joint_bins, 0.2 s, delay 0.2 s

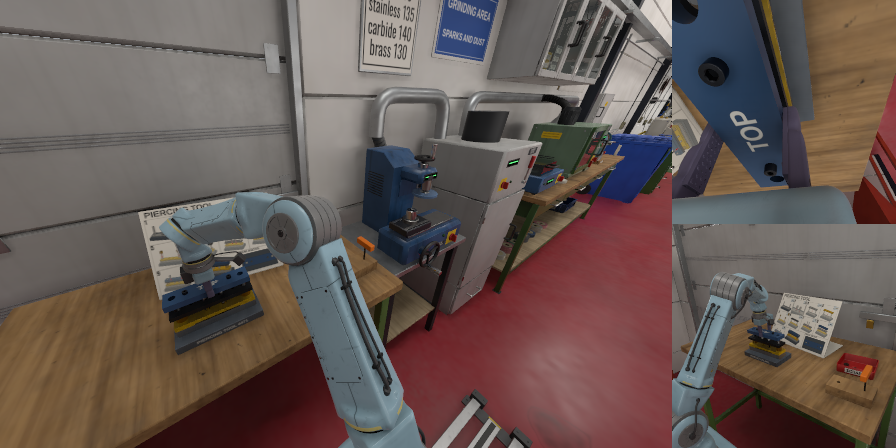R joints 4 31 34 85 -42 81 -80, 573 168 138, 1 0 -100, -100 0 -1, 54. Torso joints 450. Base. Camera 16 134 585, 73 -49 -48, -56 -83 0

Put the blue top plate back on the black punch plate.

127 130 127 132 129 122 132 156 128 128 128 128
